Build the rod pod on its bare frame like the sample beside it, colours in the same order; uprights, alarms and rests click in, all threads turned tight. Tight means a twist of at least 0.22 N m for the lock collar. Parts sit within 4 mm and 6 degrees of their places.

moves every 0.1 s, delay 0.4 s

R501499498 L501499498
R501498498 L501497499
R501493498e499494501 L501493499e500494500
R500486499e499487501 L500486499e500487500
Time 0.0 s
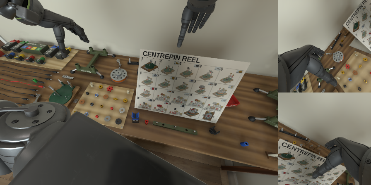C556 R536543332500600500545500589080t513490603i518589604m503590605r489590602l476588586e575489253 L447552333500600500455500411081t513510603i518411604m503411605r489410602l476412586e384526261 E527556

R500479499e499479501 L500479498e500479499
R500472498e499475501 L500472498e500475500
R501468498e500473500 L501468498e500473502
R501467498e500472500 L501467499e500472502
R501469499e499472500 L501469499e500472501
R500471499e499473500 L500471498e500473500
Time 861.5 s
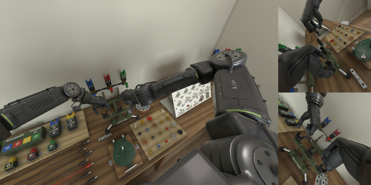C543 R486608344489598517426480565000t518537568i515541605m505536563r491534556l481533550e576546329 L451617336505599491413500451028t512489604i513433605m505464561r491465553l482467547e403560263 E470543

R523488498 L487476443
L490482455l501500501
R502498499 L494489472
hold
hold
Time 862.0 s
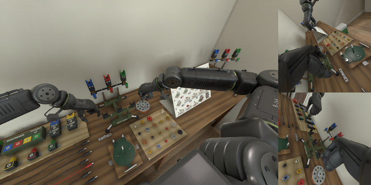C543 R508600343489599503407489535000t518537568i515541605m505536563r491534556l481533550e603552310 L446603315505600492413500451027t513488604i513433605m505463562r491466555l482467549e389549247 E470543

R501500499
hold
hold
hold
L499500497
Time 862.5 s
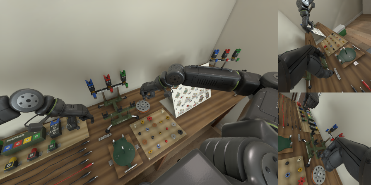C543 R509599343490599502406490532000t518537568i515541605m505536563r491534556l481533550e605553308 L445600306505599491413500451027t513488604i513433605m505463562r491466555l482467550e384546237 E470543

L499499497
L500499497
L500499497
hold
hold
hold
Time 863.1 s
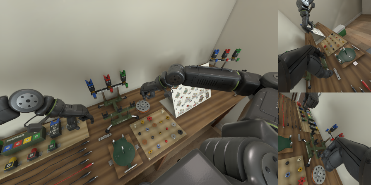C543 R509599343490599502406490532000t518537568i515541605m505536563r491534556l481533550e605553308 L444600306505599491413500451027t513488604i513433605m505463562r491466555l482467550e384546237 E470543

hold
Rt499499509i499509502m500500505r500500501
Rt497489528i499526504m499506522r500500515l501498507
Rt496467535i502541501m498527538r499514537l500503527
Rt496457525i503539498m498547535r498540543l496527540
Rt497463509i504526496m499542519r499551529l495555527
Ri502511497m500528504r499540509l496548509
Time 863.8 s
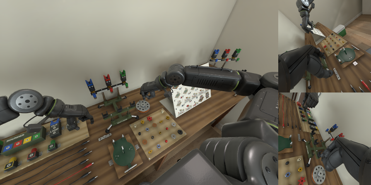C543 R509599343490599502406490532000t518537573i514544606m505536566r491533557l481532550e605553308 L445600306505599491413500451027t513488604i513433605m505463562r491466555l482467550e384546237 E470543

Rt500492498m501513499r500521499
Rt500497499r500509498l500509496
Rl500505497
Rr500502500
hold
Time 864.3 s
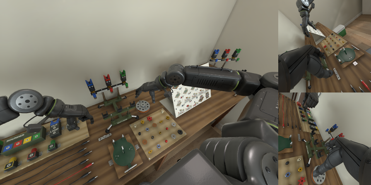C543 R509599343490599502406490532080t513491604i518588604m503586606r490584603l477581589e605553308 L445600306505599491413500451027t513488604i513433605m505463562r491466555l482467550e384546237 E470543

hold
hold
hold
hold
hold
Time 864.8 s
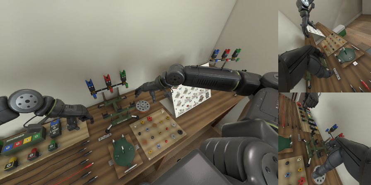C543 R509599343490599502406490532080t513489603i518589604m504590605r490590602l476588586e605553308 L445600306505599491413500451027t513488604i513433605m505463562r491466555l482467550e384546237 E470543

hold
hold
hold
hold
hold
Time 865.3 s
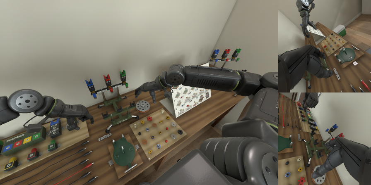C543 R509599343490599502406490532080t513489603i518589604m504590605r490590602l476588585e605553308 L445600306505599491413500451027t513488604i513433605m505463562r491466555l482467550e384546237 E470543

done
